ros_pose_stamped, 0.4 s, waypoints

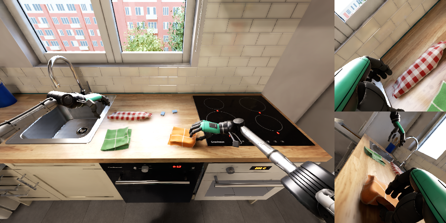R 536 -151 188, 11 54 -83, 16 82 55, 29, tips 15 24 124, 21 69 125, 4 69 125, -13 70 121, -27 71 109. L 622 347 308, 23 -6 -97, -94 24 -24, 73, tips 15 -3 125, 21 -90 125, 4 -91 126, -13 -91 122, -28 -93 108. Base. Head 0 39. Camera 88 0 734, 77 0 -63, 0 -100 0
right_pose: {position: {x: 0.5362, y: -0.1510, z: 0.1878}, orientation: {x: 0.093, y: 0.953, z: 0.286, w: 0.029}}
right_gripper: {position: 0.0295}
right_thumb: {thumb_x: 0.0152, thumb_y: 0.0244, thumb_z: 0.1244}
right_index: {index_x: 0.0210, index_y: 0.0689, index_z: 0.1255}
right_middle: {middle_x: 0.0043, middle_y: 0.0690, middle_z: 0.1254}
right_ring: {ring_x: -0.0127, ring_y: 0.0698, ring_z: 0.1215}
right_little: {little_x: -0.0272, little_y: 0.0713, little_z: 0.1089}
left_pose: {position: {x: 0.6217, y: 0.3466, z: 0.3080}, orientation: {x: -0.608, y: 0.785, z: -0.094, w: 0.072}}
left_gripper: {position: 0.0725}
left_thumb: {thumb_x: 0.0150, thumb_y: -0.0029, thumb_z: 0.1246}
left_index: {index_x: 0.0211, index_y: -0.0903, index_z: 0.1254}
left_middle: {middle_x: 0.0043, middle_y: -0.0906, middle_z: 0.1257}
left_ring: {ring_x: -0.0128, ring_y: -0.0914, ring_z: 0.1219}
left_little: {little_x: -0.0280, little_y: -0.0930, little_z: 0.1078}
base: {forward: 0.0000, left: 0.0000, turn_left: 0.000}
head: {pan: 0.001, tilt: 0.680}

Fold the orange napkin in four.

right_pose: {position: {x: 0.5249, y: -0.1745, z: 0.2136}, orientation: {x: 0.149, y: 0.958, z: 0.244, w: 0.038}}
right_gripper: {position: 0.0293}
right_thumb: {thumb_x: 0.0154, thumb_y: 0.0237, thumb_z: 0.1243}
right_index: {index_x: 0.0210, index_y: 0.0688, index_z: 0.1255}
right_middle: {middle_x: 0.0046, middle_y: 0.0697, middle_z: 0.1255}
right_ring: {ring_x: -0.0127, ring_y: 0.0698, ring_z: 0.1214}
right_little: {little_x: -0.0277, little_y: 0.0709, little_z: 0.1096}
left_pose: {position: {x: 0.6216, y: 0.3464, z: 0.3082}, orientation: {x: -0.608, y: 0.785, z: -0.094, w: 0.072}}
left_gripper: {position: 0.0722}
left_thumb: {thumb_x: 0.0151, thumb_y: -0.0034, thumb_z: 0.1247}
left_index: {index_x: 0.0211, index_y: -0.0905, index_z: 0.1254}
left_middle: {middle_x: 0.0044, middle_y: -0.0903, middle_z: 0.1257}
left_ring: {ring_x: -0.0128, ring_y: -0.0912, ring_z: 0.1218}
left_little: {little_x: -0.0279, little_y: -0.0931, little_z: 0.1078}
base: {forward: 0.0001, left: 0.0000, turn_left: 0.000}
head: {pan: 0.003, tilt: 0.681}
